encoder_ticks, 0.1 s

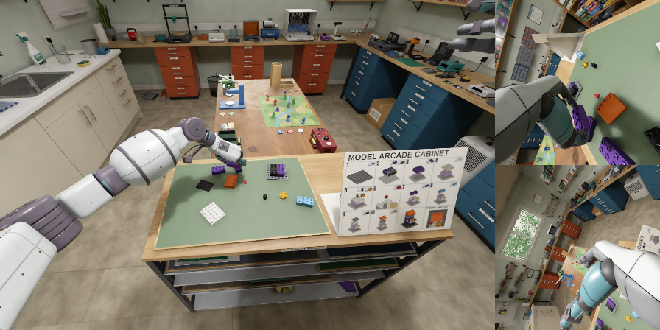R joints 26 60 37 136 -111 83 -54, 519 -417 617, 72 69 -12, 61 -70 -38, 119, tips 21 -14 152, 30 130 154, 6 130 155. L joints 68 31 -62 83 88 -56 -82, 775 6 90, 46 -16 -87, 31 95 -1, 36, tips 21 -19 153, 22 -96 154, 9 -55 79. Torso joints 546. Camera 140 -6 671, 72 -5 -69, -7 -100 0
2341,2734,2473,3595,788,2990,1428,119,21,-14,152,30,130,154,6,130,155,2824,2399,1342,2993,3046,1410,1120,36,21,-19,153,22,-96,154,9,-55,79,546

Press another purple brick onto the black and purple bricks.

2341,2733,2474,3595,788,2990,1428,119,21,-14,152,30,130,154,6,130,155,2826,2359,1326,3008,2976,1441,1212,21,25,-54,145,27,-62,146,9,-56,78,546
